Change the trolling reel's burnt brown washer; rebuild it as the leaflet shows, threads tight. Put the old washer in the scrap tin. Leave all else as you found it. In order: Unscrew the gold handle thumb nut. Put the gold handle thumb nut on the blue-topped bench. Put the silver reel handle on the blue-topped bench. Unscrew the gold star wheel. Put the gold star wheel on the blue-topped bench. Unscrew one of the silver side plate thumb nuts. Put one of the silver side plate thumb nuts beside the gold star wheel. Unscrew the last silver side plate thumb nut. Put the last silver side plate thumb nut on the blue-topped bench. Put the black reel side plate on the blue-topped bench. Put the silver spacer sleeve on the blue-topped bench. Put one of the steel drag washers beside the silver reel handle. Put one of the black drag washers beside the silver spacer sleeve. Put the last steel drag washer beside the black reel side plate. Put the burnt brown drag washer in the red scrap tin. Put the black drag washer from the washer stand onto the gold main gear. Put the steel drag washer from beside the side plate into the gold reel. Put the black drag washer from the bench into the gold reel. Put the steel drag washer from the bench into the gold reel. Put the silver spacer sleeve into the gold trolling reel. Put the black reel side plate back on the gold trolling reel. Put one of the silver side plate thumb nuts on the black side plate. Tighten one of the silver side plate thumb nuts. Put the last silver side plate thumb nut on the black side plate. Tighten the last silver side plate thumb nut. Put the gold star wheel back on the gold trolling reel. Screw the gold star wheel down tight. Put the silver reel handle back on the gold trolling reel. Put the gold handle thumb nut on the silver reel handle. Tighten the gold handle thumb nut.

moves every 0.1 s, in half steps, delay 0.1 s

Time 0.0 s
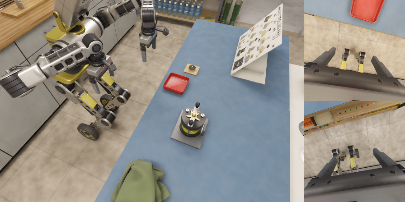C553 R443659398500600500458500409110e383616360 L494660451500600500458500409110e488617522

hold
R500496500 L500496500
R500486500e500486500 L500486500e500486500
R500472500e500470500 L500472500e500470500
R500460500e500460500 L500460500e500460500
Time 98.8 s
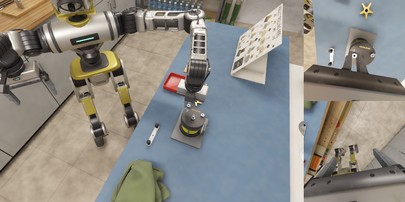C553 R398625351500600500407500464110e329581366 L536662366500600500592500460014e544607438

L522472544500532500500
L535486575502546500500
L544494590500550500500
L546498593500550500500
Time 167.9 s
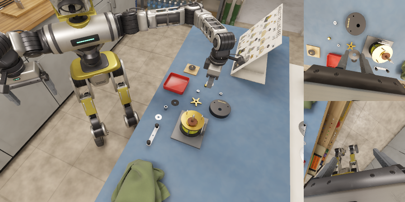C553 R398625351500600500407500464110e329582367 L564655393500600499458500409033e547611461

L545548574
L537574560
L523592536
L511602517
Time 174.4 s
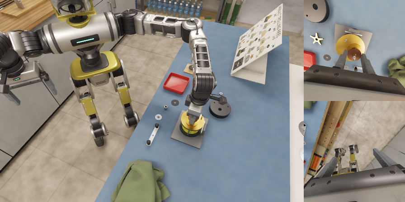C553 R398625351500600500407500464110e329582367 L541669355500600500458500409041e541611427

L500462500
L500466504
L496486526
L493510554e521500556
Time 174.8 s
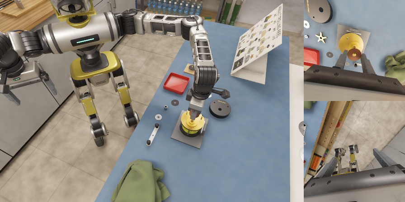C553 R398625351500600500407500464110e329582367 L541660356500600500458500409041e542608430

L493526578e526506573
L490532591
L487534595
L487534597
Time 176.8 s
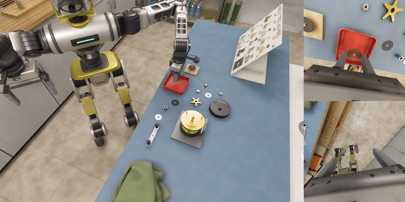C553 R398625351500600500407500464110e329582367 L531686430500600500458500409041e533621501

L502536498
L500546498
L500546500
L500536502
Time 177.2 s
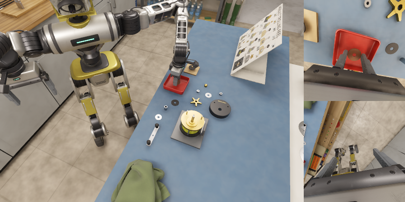C553 R398625351500600500407500464110e329582367 L532694429500600500458500409041e535620499

L500522500
L500510500
hold
hold
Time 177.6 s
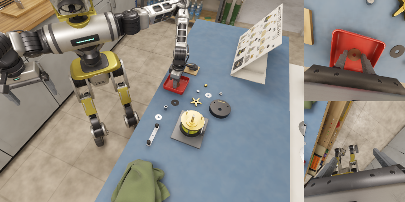C553 R398625351500600500407500464110e329582367 L532698430500600500458500409041e536620498

L500500500500500500510
hold
hold
hold
L500496500
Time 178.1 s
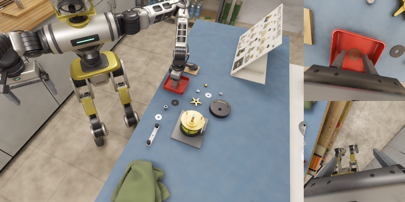C553 R398625351500600500407500464110e329582367 L532698430500600500458500409051e536620498

L500478500
L502460502
L511454513e479512528
L524458528e470512539
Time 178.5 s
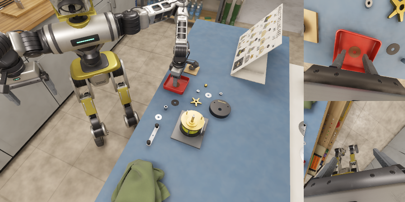C553 R398625351500600500407500464110e329582367 L532692430500600500458500409051e535620500

L542472548e459508551
L556484565
L562490572
L564492574
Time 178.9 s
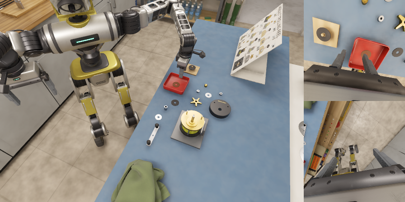C553 R398625351500600500407500464110e329581367 L542686442500600500458500409051e526622510

L562492572e461502535
L558492568e470506523
L545492552
L531494535
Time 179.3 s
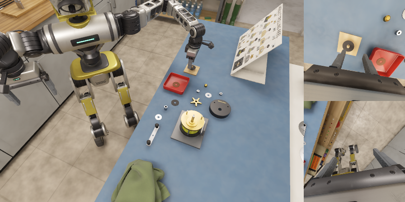C553 R398625351500600500407500464110e329582367 L555684457500600500458500409051e517622518

L514498517
L504500504
hold
hold
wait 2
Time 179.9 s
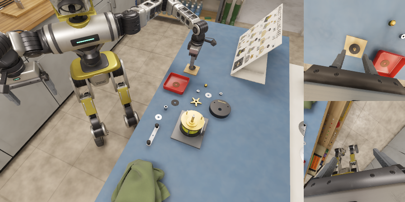C553 R398625351500600500407500464110e329582367 L558684461500600500458500409051e516622519

hold
L500518498
L500536498
L502540500
L500536500
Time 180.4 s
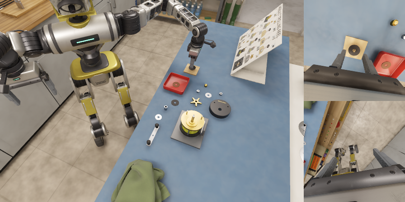C553 R398625351500600500407500464110e329582367 L558688460500600500458500409051e516622518

L500526500e502506498
L500516500e500506500
L500508500e498506502
Le500502500
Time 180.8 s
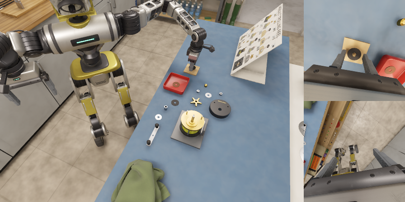C553 R398625351500600500407500464110e329582367 L558694460500600500458500409051e517623517

hold
hold
L500500500500500500486
hold
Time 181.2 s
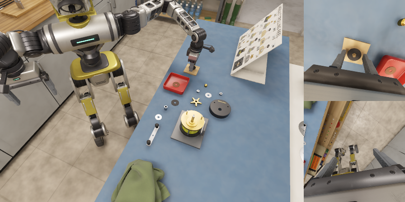C553 R398625351500600500407500464110e329582367 L558694460500600500458500409051e517623517

hold
hold
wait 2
L500488500
L498476496
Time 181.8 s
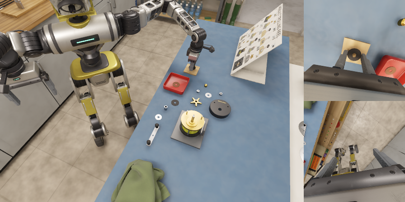C553 R398625351500600500407500464110e329582367 L558694460500600500458500409041e517623517

L496474480
L494478459
L490476433
L486472412e552500453
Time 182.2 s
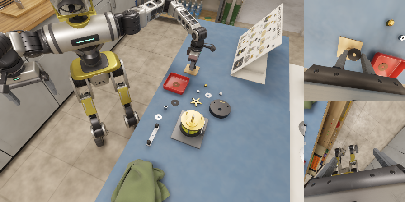C553 R398625351500600500407500464110e329582367 L557688454500600500459500409041e519622516

L483472404e558502441
L483472402e556500437
L485472402
L485472402
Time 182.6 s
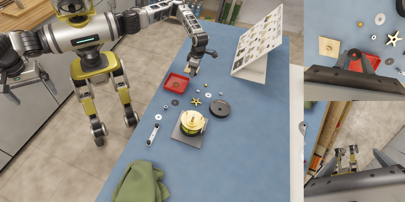C553 R398625351500600500407500464110e329581367 L554682432500600500458500409041e532622503

L485472402
L485470404
L483470404
L483472402
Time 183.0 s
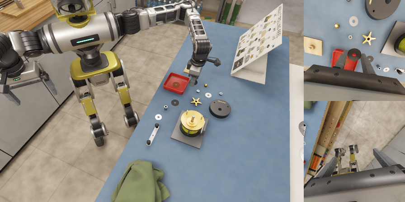C553 R398625351500600500407500464110e329581367 L550675411500600501459500409041e542618485

L485472402
L485472404
L485472404
L485472402e498476407
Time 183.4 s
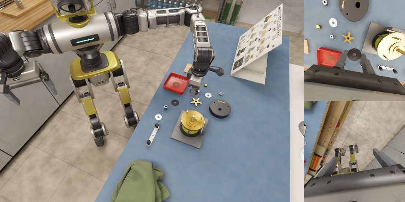C553 R398625351500600500407500464110e329581367 L546669389500600501459500409041e547614464

L485470402
L483470404
L484474408
L486474414
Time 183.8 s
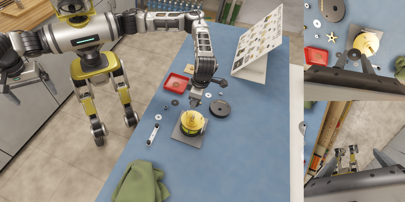C553 R398625351500600500407500464110e329582367 L543663367500600501459500409041e546610442

L490482437
L493488461
L497494484
L500498496
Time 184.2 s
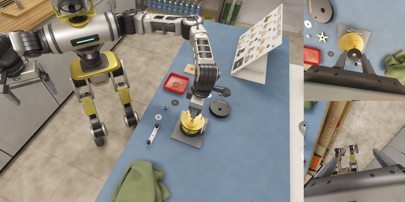C553 R398625351500600500407500464110e329582367 L541659355500600500458500409041e541608428

hold
hold
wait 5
L500510500
L500520500
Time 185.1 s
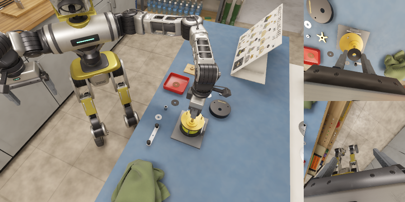C553 R398625351500600500407500464110e329582367 L541659355500600500458500409041e540608427

L500522500
L500520500
L500520500
L500518500
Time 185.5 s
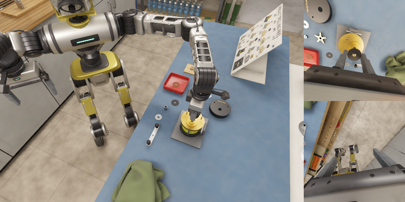C553 R398625351500600500407500464110e329582367 L541663355500600500458500409041e541610427

L500516500e500498500
L500518500
L500522500
L500530500
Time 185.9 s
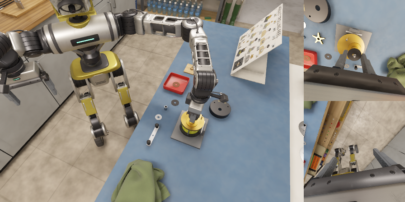C553 R398625351500600500407500464110e329582367 L541667355500600500459500409041e541610427

L500534500
L500532500
L500524500
L500516500
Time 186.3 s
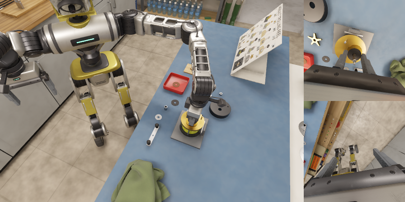C553 R398625351500600500407500464110e329582367 L541674355500600500458500409041e541613427

hold
L500502500
hold
hold
L500500500500500500510
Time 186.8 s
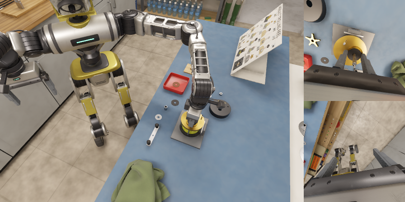C553 R398625351500600500407500464110e329582367 L541676355500600500458500409041e541614427

hold
hold
hold
L500488500
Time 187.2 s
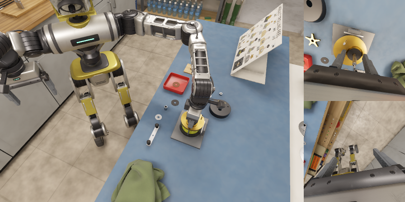C553 R398625351500600500407500464110e329582367 L541676355500600500458500409051e541614427

L500468500
L500450500
L500440500
L504438504500500500492
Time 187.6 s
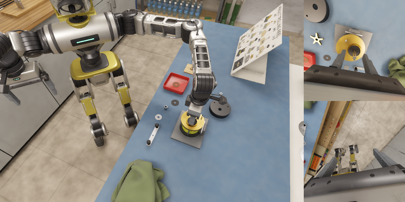C553 R398625351500600500407500464110e329582367 L541668355500600500458500409051e541612427

L507438513e503474514
L521454536e511478535
L540478566
L553494583
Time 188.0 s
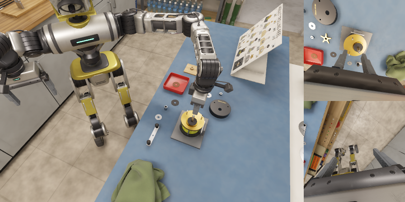C553 R398625351500600500407500464110e329582367 L544657361500600500458500409043e542607431

L554498587
L552500587
L552500587
L554502587
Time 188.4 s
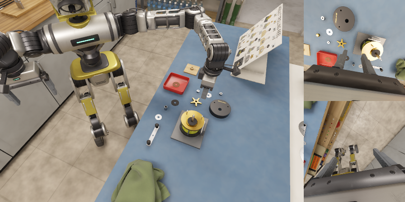C553 R398625351500600500407500464110e329582367 L556656380500600499458500409043e547609450

L554504587
L551514585
L549530581
L542554568
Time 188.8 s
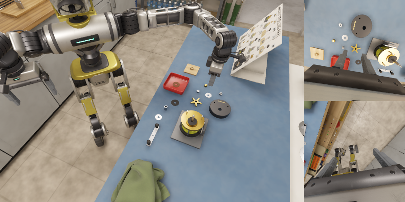C553 R398625351500600500407500464110e329582367 L568659400500600499458500409043e547613466

L530576549
L519590530
L509596515
L502586504
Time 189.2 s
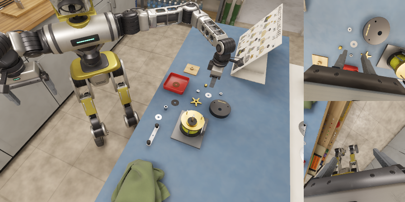C553 R398625351500600500407500464110e329582367 L574676409500600500458500409043e545617475

L500562500
L500536500
L500514500
hold
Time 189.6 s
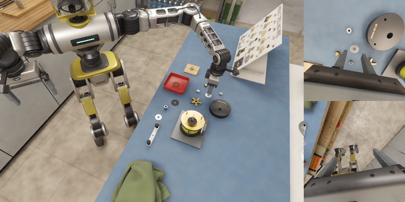C553 R398625351500600500407500464110e329582367 L574688410500600500458500409043e546618474

L500500500
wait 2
L500518500
L500536500
L500540500
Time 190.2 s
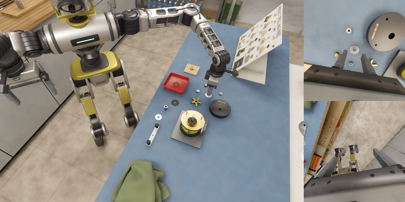C553 R398625351500600500407500464110e329582367 L574692410500600500459500409043e546619473

L500536498
L500528498
L500518500e503498492
L500508502e502496496
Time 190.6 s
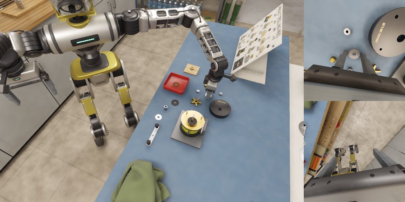C553 R398625351500600500407500464110e329582367 L574698409500600500459500409043e546620472

Le502498498
L500500500
hold
hold
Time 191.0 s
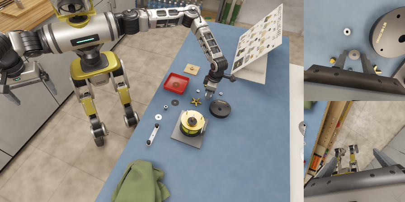C553 R398625351500600500407500464110e329582367 L574699409500600500458500409043e546619471

L500500500500500500486
hold
hold
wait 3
L500474500
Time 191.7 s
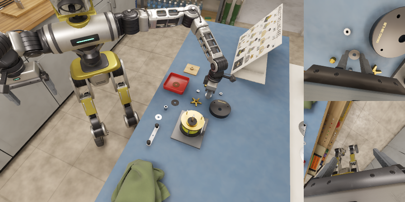C553 R398625351500600500407500464110e329581367 L574699409500600500458500409033e546619471

L500444500
L500418500
L500400498
L495394491
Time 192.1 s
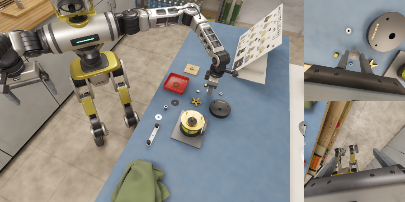C553 R398625351500600500407500464110e329581367 L574688409500600500458500409033e546618474

L487398483
L475412462
L463428438
L453454421e508476434
